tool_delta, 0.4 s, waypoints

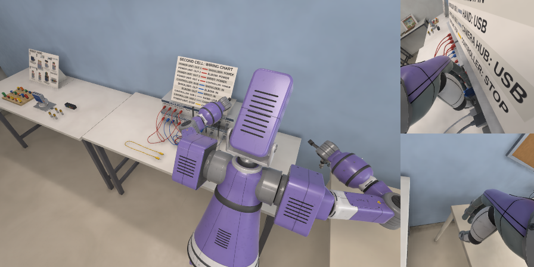R 594 921 714, -2 100 9, 91 -2 42, 25, tips 15 27 124, 24 67 125, 7 66 125, -10 41 66. L 40 987 1151, 7 99 11, 89 -1 -45, 25, tips 15 -26 125, 24 -67 125, 6 -66 125, -10 -42 60. Base. Camera 1113, -2 69 72, 100 3 0

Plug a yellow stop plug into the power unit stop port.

R500500500500500500501t500500500i500499500m500500500r500500500 L481494475499500507501t500500500i500500500m500500500r500501505
